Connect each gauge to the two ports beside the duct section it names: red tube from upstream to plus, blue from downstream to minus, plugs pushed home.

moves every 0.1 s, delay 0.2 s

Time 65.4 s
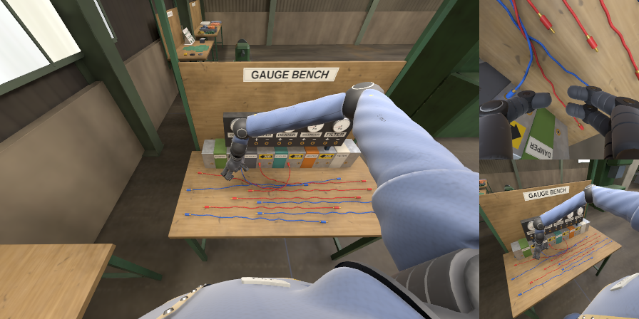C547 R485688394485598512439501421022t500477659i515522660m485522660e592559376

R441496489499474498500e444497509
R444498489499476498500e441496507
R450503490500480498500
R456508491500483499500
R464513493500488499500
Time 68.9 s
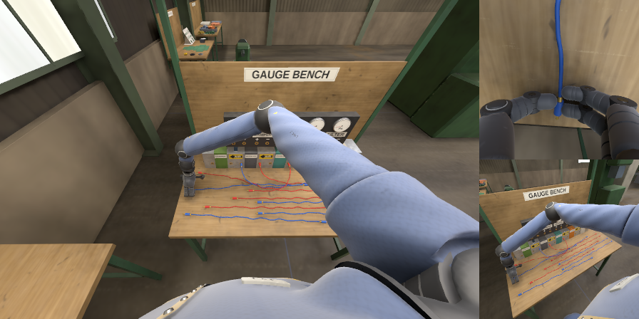C547 R425716384488599499504499400005t500485656i515512657m485514658e529576374

R499487499t500507497i500495499
R499484499t500504499i500498500m500495499
R500484499t500503499m500496499
R500487499i500498500
R499492498m500495498
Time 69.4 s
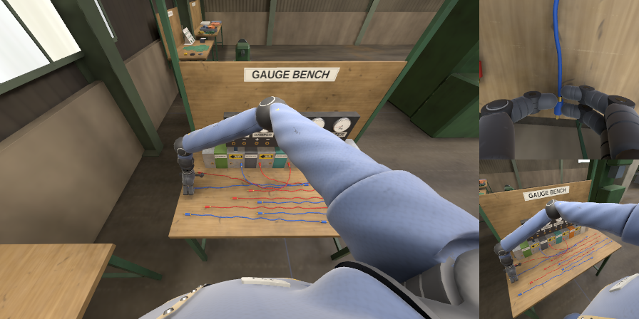C547 R426710384488599499505500400005t500485657i515512659m485514660e531572376

hold
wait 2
Rt500504498
hold
R500496499
R500494499
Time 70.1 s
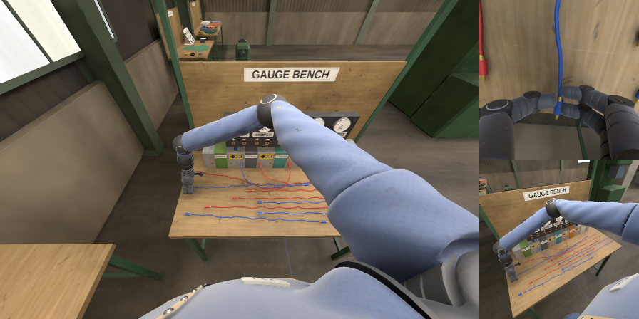C547 R425709383488599499505499400005t500485658i515512659m485514660e531571376

R500490500500503500500
R501485501500506501500
R504482502500511501500e509492503
R508482502500516500500e511493503
R509483504500521500500t500505498i500497498
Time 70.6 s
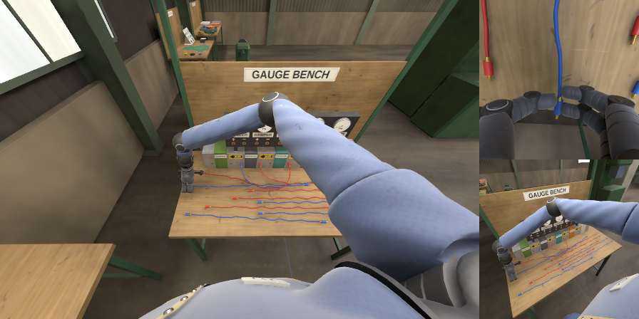C547 R426705384487599500500500400005t500485658i515512660m485514660e533570376

R511485505500524500500t500506498i500496498m500494498
R513488506500526501500t500507496i500495497m500493497
R513489506500527501500t500508496i500494497m500492497
R514489507500528500500t500509495i500493497m500491496
R513489506501528500500t500510494i500493496m500490495
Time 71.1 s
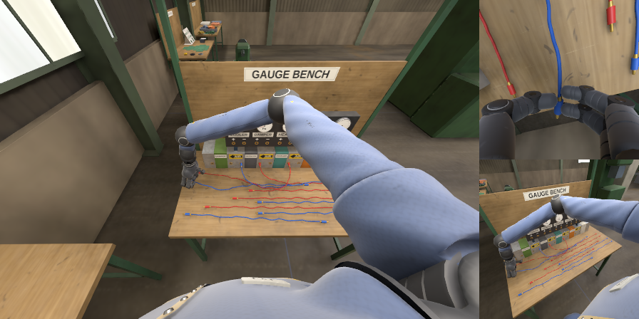C547 R432696387487599506456499410004t500486658i515512659m485514660e544569378

R513489506501527500500i500493496e510502500
R513489506501527500500i500493496e508500500
R512489507501527500500e507501500
R513491507500527500500e506503500
R512493509500525500500m500489495
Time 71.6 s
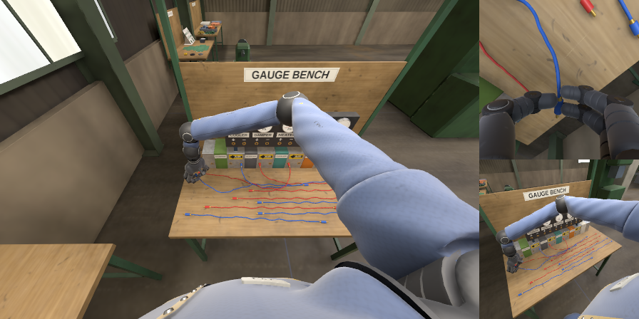C547 R440691392491599513417500444004t500486658i515511659m485514660e550571378

R511497511501522500500
R511505513501518500500
R510512515501515500500
R510518519500511500500t500509495i500494497m500491496
R509522521500508500500t500506497i500497498m500493497
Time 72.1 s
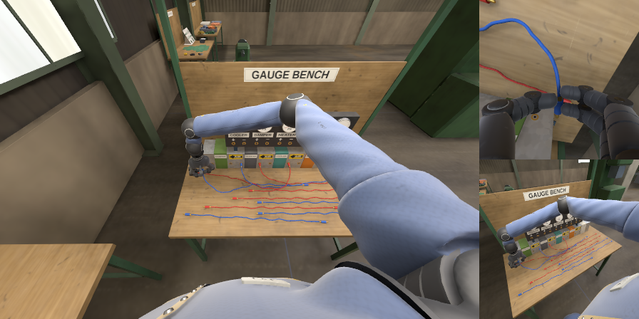C547 R446690398496599516402499479003t500486658i515510659m485514660e552572378

R509523521501506500500t500505498i500498499m500494498
R508522519501505499500t500506497i500497498m500493497
R506517516501504500500t500507496i500495497m500492496e496508498
R504513511501503500500t500508495i500494497m500491496
R503507506501502500500t500509495i500493497
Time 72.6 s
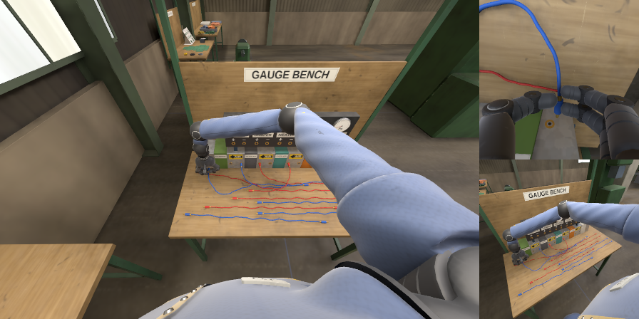C547 R451702409499599516400500495004t500486659i515511660m485514661e552580377

R501504502i500494497
Rt500505497i500497498m500494497
hold
hold
R500498502i500497498
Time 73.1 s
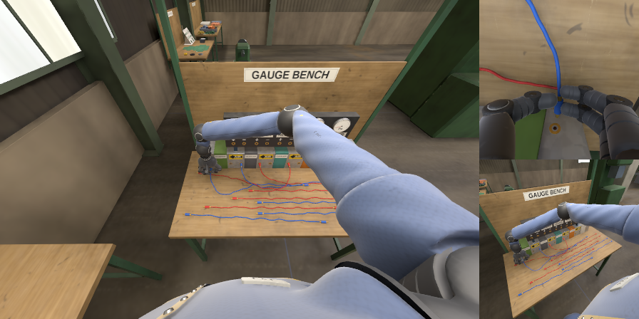C547 R453707413499599517400500498004t500486659i515511660m485514661e552581376

R500497505
R501497507500499500500
R501497507500498500500
R501497506
R501497505501499500500
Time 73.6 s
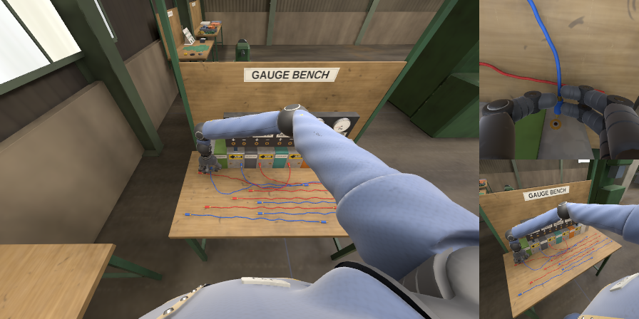C547 R454706415499599517400500497004t500486659i515511660m485514661e552581376

R500498505
R500498504
R499498504
R499498504
R499498503
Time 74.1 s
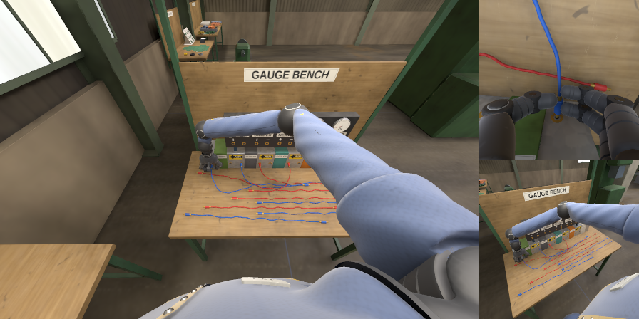C547 R454705419499598518400500496004t500486659i515511660m485514661e552580376

R499497502
R499497502t500507497i500496498m500493497
R500498502t500508496i500495497m500492496
R500498502t500509495i500494497m500491495
Rt500510495i500493497m500490495
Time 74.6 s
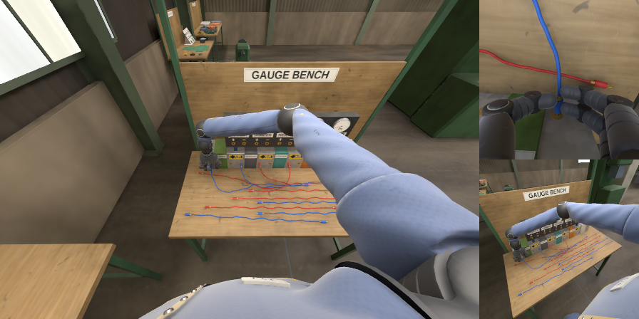C547 R454705420499598518400500496004t500486659i515511660m485514661e551580377

Rt500511494i500492496m500489494
Rt500511493
R499498502t500513492i500491495m500487493
R499498503t500519486i500486491m500482489
R500499505t500521486i500485491m500481489
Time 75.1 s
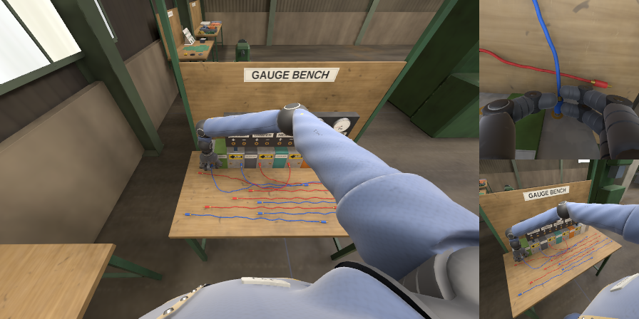C547 R454705421499598518400500496003t500486659i515510659m485514661e551580377

R500499506
R500499506m500480489
R500499507i500486491m500480488
R500498508
R500498509
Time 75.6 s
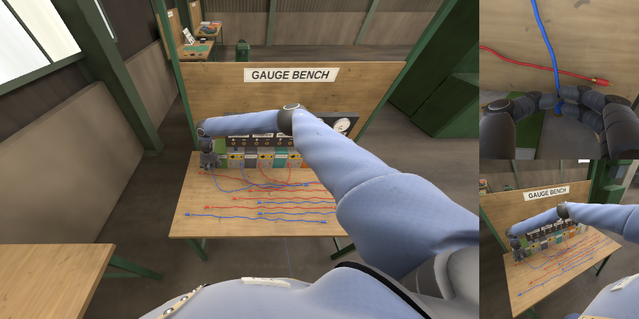C547 R454705422499598518400500495002t500487659i515508659m485514661e551580377

R500498510
R499498509
hold
hold
R499498505
R499498503
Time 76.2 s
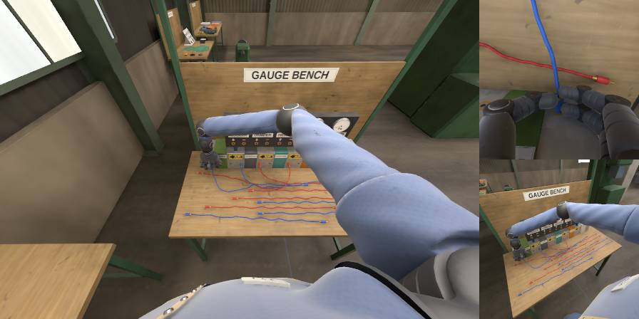C547 R454705424499598518400500495002t500487659i515508659m485514661e550580377

R499498501t500514490i500493495m500486492
R499498499t500501496i500504499m500498496
Rt500491500i500513501m500507499
Rt500490500i500513501m500508499
Rt500490501i500512501m500509500
